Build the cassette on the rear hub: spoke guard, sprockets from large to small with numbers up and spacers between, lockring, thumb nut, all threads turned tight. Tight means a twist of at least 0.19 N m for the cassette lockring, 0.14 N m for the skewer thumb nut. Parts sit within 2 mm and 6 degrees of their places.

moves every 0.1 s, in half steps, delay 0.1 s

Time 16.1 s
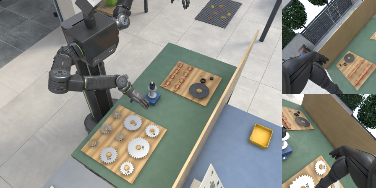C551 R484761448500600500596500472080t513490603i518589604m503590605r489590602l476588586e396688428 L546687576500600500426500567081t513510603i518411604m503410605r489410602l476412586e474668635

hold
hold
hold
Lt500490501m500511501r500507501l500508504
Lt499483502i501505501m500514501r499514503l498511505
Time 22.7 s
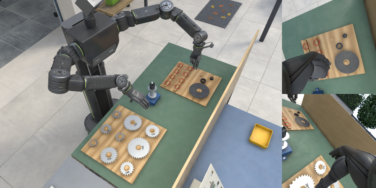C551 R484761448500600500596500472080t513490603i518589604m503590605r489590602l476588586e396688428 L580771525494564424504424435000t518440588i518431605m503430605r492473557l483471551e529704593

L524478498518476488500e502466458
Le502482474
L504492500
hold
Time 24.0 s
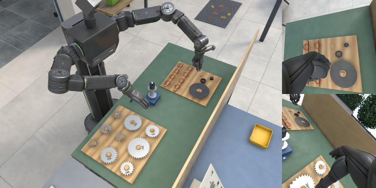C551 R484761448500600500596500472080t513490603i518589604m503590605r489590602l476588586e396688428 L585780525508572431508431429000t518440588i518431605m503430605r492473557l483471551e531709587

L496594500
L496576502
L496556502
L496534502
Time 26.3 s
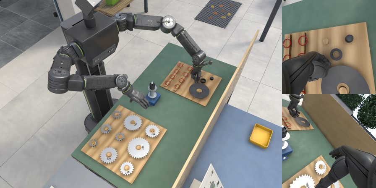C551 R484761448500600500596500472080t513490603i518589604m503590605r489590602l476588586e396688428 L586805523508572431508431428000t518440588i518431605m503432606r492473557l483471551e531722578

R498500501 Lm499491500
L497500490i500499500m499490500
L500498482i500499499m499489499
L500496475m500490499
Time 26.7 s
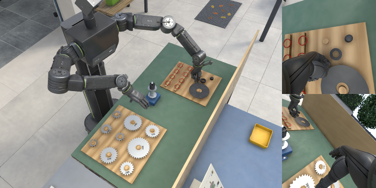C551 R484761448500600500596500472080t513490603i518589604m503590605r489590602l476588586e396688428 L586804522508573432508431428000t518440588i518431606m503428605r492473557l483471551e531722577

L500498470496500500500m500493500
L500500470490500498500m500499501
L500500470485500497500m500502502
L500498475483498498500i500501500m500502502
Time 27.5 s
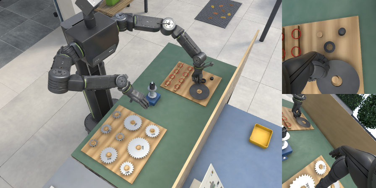C551 R484761448500600500596500472080t513490603i518589604m503590605r489590602l476588586e396688428 L587804515509565425508424435000t518440588i518430605m503429607r492473557l483471551e531724575

Lt501499500i500502501m500501501
Lt501499501i500503501
Lt501498501i499505501
Li499508500m500503498
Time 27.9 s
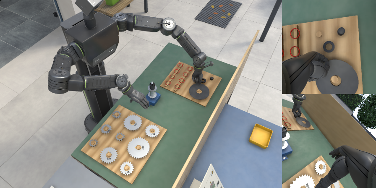C551 R484761448500600500596500472080t513490603i518589604m503590605r489590602l476588586e396688428 L587804515509565424508424436000t519439589i518429606m503430608r492473557l483471551e531724575

Lt500500502i500512500m500510498
Lt500502502m500508498
hold
Lt499502500i499509499m500507498
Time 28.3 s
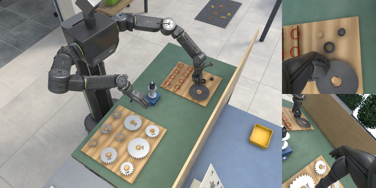C551 R484761448500600500596500472080t513490603i518589604m503590605r489590602l476588586e396688428 L587804515509564424508423436000t519441591i518432606m503436606r492473557l483471551e531724575

Lt499501498m501508497
Lt499499497m501508497
hold
hold
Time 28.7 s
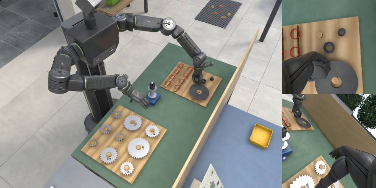C551 R484761448500600500596500472080t513490603i518589604m503590605r489590602l476588586e396688428 L587804515509564424508423436000t518444590i517435606m504439605r492473557l483471551e531724575

L496498500
hold
hold
hold
L496496502496500500500
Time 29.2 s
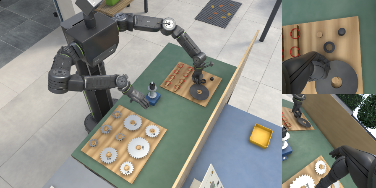C551 R484761448500600500596500472080t513490603i518589604m503590605r489590602l476588586e396688428 L587804515509564424508423436000t518444590i517435606m504440605r492473557l483471551e531724575

L496496505490500498500
L497494506483500498500e501500522
L496492509476500497500
L497490511471500497500
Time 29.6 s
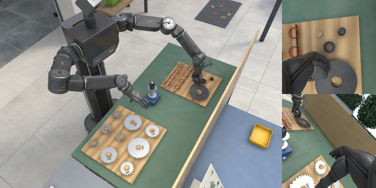C551 R484761448500600500596500472080t513490603i518589604m503590605r489590602l476588586e396688428 L587803515510558419507419442000t519444590i517436606m504440605r492473557l483471551e531724579

L495490512469500496500
L496482509473500496500
L497472506480500497500t500497498m499497501
L497464504m499495502
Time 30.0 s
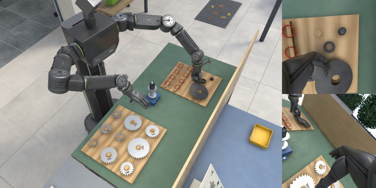C551 R484761448500600500596500472080t513490603i518589604m503590605r489590602l476588586e396688428 L586801516511546412506411454000t519444591i517436606m503439605r492473557l483471551e530725586

L496462502m499494502
L496470500t500496498i500506500
Li500508499m500501499
Lt500496497m501504499
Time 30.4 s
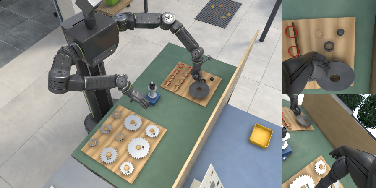C551 R484761448500600500596500472080t513490603i518589604m503590605r489590602l476588586e396688428 L586796516511544411505410456000t518443591i518437606m503434606r492473557l483471551e530723589

L498496501
hold
Lt501496497m500504499
L496496500500502500500m500506498
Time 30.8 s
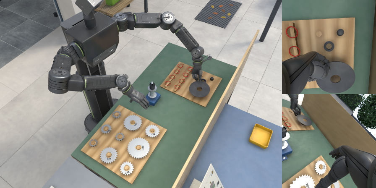C551 R484761448500600500596500472080t513490603i518589604m503590605r489590602l476588586e396688428 L587796516511544411505410456000t518443591i518437606m503436606r492473557l483471551e530723589

L487490498500506500500m500508497
L479480495499510503500m500508497
L463466490499520503500m500508497
L450452486497528504500
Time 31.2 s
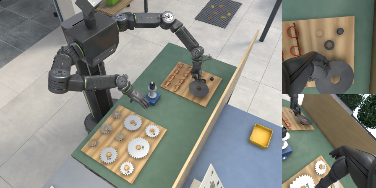C551 R484761448500600500596500472080t513490603i518589604m503590605r489590602l476588586e396688428 L583793515504544410503410456000t519444591i518437606m503439605r492473557l483471551e530722590

L435440480497538504500
L427432478498544505500
L421424474498548505500e500466509
L418422474497548506500
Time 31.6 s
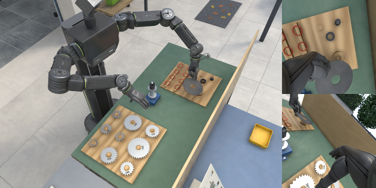C551 R484761448500600500596500472080t513490603i518589604m503590605r489590602l476588586e396688428 L573784512486543411497410457000t519444591i518437606m503439604r492473557l483471551e530718594

L417422472497550506500
L417422472498550508500
L417422472498550508500
L415422473498550508500
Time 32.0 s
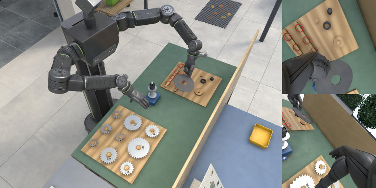C551 R484761448500600500596500472080t513490603i518589604m503590605r489590602l476588586e396688428 L560772508462541417489409460000t519444591i518437606m503440604r492473557l483471551e530713594

L414424471497550506500
L414428471497550506500
L411442473498542505500
L408456477498534505500
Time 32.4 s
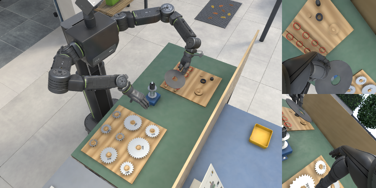C551 R484761448500600500596500472080t513490603i518589604m503590605r489590602l476588586e396688428 L546761504441539429482408465000t519444591i518437606m503440604r492473557l483471551e530710592

L404474481e499486498
L398488484
L395498486
L394506489
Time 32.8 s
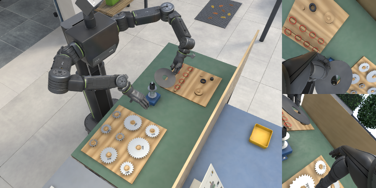C551 R484761448500600500596500472080t513490603i518589604m503590605r489590602l476588586e396688428 L531758501434538435480408467000t519444591i518437606m503440604r492473557l483471551e529708593

L403510488
L417516490
L442524493
L464534497
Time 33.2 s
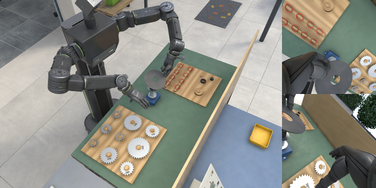C551 R484761448500600500596500472080t513490603i518589604m503590605r489590602l476588586e396688428 L517761499434537435480408467000t519444591i517437606m503440604r492473557l483471551e529709594

L482538500
L492538502
L496526502
L496514502
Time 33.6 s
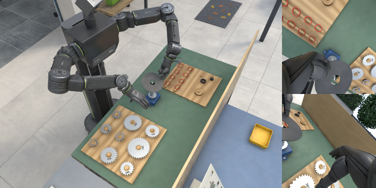C551 R484761448500600500596500472080t513490603i518589604m503590605r489590602l476588586e396688428 L515766499434537435481408467000t519444591i517437606m503440604r492473557l483471551e530711593

hold
hold
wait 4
L498500501499502498500
L498500501495502496500
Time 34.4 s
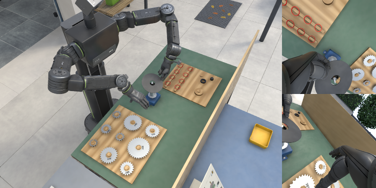C551 R484761448500600500596500472080t513490603i518589604m503590605r489590602l476588586e396688428 L515767499434537435481408467000t519444591i517437606m503440604r492473557l483471551e530711593

L496500502492502493500
L495498503488500490500e498496508
L496500505486502487500
L496500505484502486500
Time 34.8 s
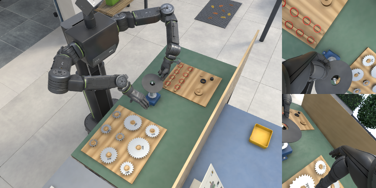C551 R484761448500600500596500472080t513490603i518589604m503590605r489590602l476588586e396688428 L515767499435537434477407471000t519444591i517437606m503440604r492473557l483471551e529711595

L496502505483502484500
L496502505481502485500
L494500506480502484500
L494500506481502485500
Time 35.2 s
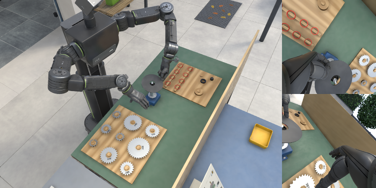C551 R484761448500600500596500472080t513490603i518589604m503590605r489590602l476588586e396688428 L515768500437536431469407480000t519444591i517437606m503440604r492473557l483471551e528711599

L494500506483502484500
L496500505484502488500
L496500502487502489500
L496498502491500491500
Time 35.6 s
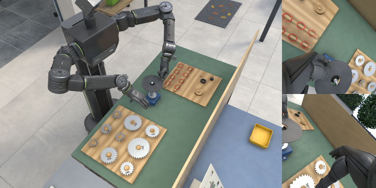C551 R484761448500600500596500472080t513490603i518589604m503590605r489590602l476588586e396688428 L514768500439534428461408490000t519444591i517437606m503440604r492473557l483471551e527712603

hold
L496498502
hold
hold
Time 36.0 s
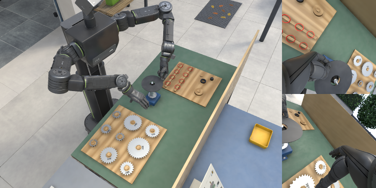C551 R484761448500600500596500472080t513490603i518589604m503590605r489590602l476588586e396688428 L514768500440534427459409492000t519444591i517437606m503440604r492473557l483471551e527713603

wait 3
L498504501
L497506499
L496508500
L496506500
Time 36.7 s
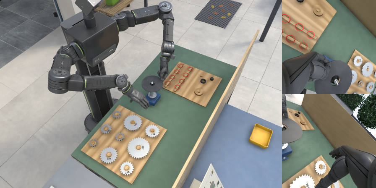C551 R484761448500600500596500472080t513490603i518589604m503590605r489590602l476588586e396688428 L514769500440534427459409492000t519444591i517437606m503440604r492473557l483471551e527713603

L496506502
L496504502
hold
L497502499
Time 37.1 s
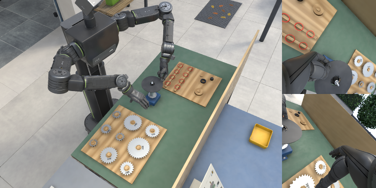C551 R484761448500600500596500472080t513490603i518589604m503590605r489590602l476588586e396688428 L514770500440534427459409492000t519444591i517437606m503440604r492473557l483471551e527713603

hold
L499502498
L498502501
L498504501
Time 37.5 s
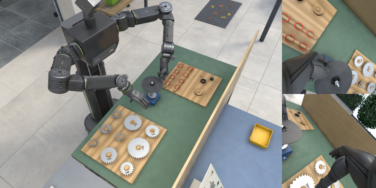C551 R484761448500600500596500472080t513490603i518589604m503590605r489590602l476588586e396688428 L514770500440534427459409492000t519444592i517437606m503440604r492473557l483471551e527713603

L496506502
L496506502
hold
hold
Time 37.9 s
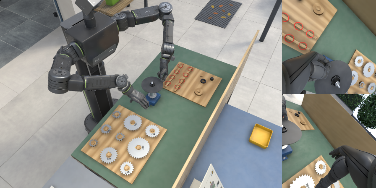C551 R484761448500600500596500472080t513490603i518589604m503590605r489590602l476588586e396688428 L514771500440534427459409492000t519444592i517437606m503440604r492473557l483471551e527714603

hold
hold
L498510501
L498518501
L498526501
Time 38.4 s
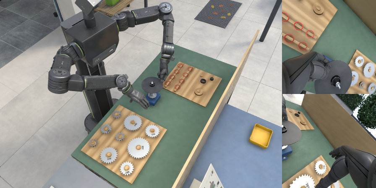C551 R484761448500600500596500472080t513490603i518589604m503590605r489590602l476588586e396688428 L514773500440534427459409492000t519444592i517437606m503440604r492473557l483471551e527714603

L497530499
L497530499
L496528502
L496520502
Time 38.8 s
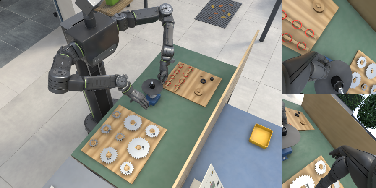C551 R484761448500600500596500472080t513490603i518589604m503590605r489590602l476588586e396688428 L514778500440534427459409492000t519444592i517437606m503440604r492473557l483471551e528716601

hold
hold
hold
hold
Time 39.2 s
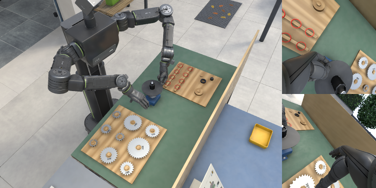C551 R484761448500600500596500472080t513490603i518589604m503590605r489590602l476588586e396688428 L514779500440534427459409492000t519444592i517437606m503440604r492473557l483471551e528716601

Li500495500m500494500
Lt499494496i500491500m500491500
Li500489499m500491499
Lt499496497i500491499m500492500
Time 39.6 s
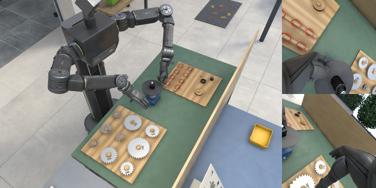C551 R484761448500600500596500472080t513490603i518589604m503590605r489590602l476588586e396688428 L514779500440534427459409492000t518440589i517428606m503432604r492473557l483471551e528716601

Lt499497498i500501500m500497500
Lt500498498i500506500m500500501
Li500507501
Lt502499499i500505500m500501500
